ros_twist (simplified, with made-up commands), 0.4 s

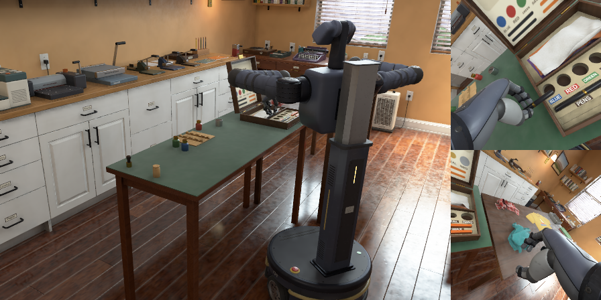R 520 -399 983, 17 -3 -98, 97 -16 18, 39, tips 15 20 124, 24 74 126, 7 74 125, -10 40 66, -21 39 59. L 505 40 875, -19 -14 -97, -80 -56 23, 6, tips 15 -36 124, 24 -57 125, 6 -57 126, -10 -43 56, -22 -42 51. Base. Camera -1413 1160 1510, 85 -37 -37, -39 -92 3

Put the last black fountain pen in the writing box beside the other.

right_twist: {linear: {x: 0.000, y: 0.000, z: 0.000}, angular: {x: 0.00, y: 0.00, z: 0.00}}
right_gripper: {position: 0.039}
right_thumb: {thumb_x: 0.000, thumb_y: 0.000, thumb_z: 0.000}
right_index: {index_x: 0.000, index_y: 0.000, index_z: 0.000}
right_middle: {middle_x: 0.000, middle_y: 0.000, middle_z: 0.000}
right_ring: {ring_x: 0.000, ring_y: 0.000, ring_z: 0.000}
right_little: {little_x: 0.000, little_y: 0.000, little_z: 0.000}
left_twist: {linear: {x: 0.013, y: -0.132, z: -0.011}, angular: {x: -0.04, y: 0.06, z: 0.00}}
left_gripper: {position: 0.000}
left_thumb: {thumb_x: 0.000, thumb_y: 0.000, thumb_z: 0.000}
left_index: {index_x: 0.000, index_y: 0.000, index_z: 0.000}
left_middle: {middle_x: 0.000, middle_y: 0.000, middle_z: 0.000}
left_ring: {ring_x: 0.000, ring_y: 0.000, ring_z: 0.000}
left_little: {little_x: 0.000, little_y: 0.000, little_z: 0.000}
cmd_vel: {linear: {x: 0.000, y: 0.000}, angular: {z: 0.000}}
